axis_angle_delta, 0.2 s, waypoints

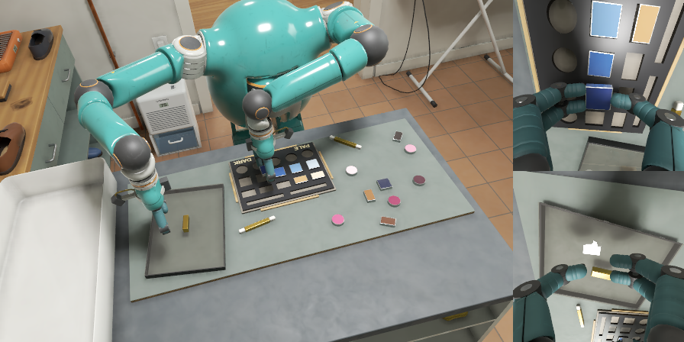R 554 -383 86, 0 0 -100, -99 -16 0, 27, tips 0 -23 129, 12 21 130, -12 22 130. L 437 -99 42, -1 1 -100, 100 5 -1, 28, tips 0 23 129, 12 -22 131, -12 -22 130. Base. Camera 1187 -213 877, -67 8 -74, 22 97 -10

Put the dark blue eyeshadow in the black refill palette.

right position: 0.0 0.0 0.0; rotation: -0.49 -0.56 -0.67 0.1; thumb: 0.0 0.1 0.0; index: 0.0 -0.1 0.0; middle: 0.0 0.0 0.0
left position: -0.2 -1.2 -1.2; rotation: -0.19 -0.05 -0.98 2.5; gripper: 1.3; thumb: 0.0 -0.5 -0.2; index: 0.0 0.4 -0.1; middle: 0.0 0.4 -0.1
base: 0.0 0.0 0.0
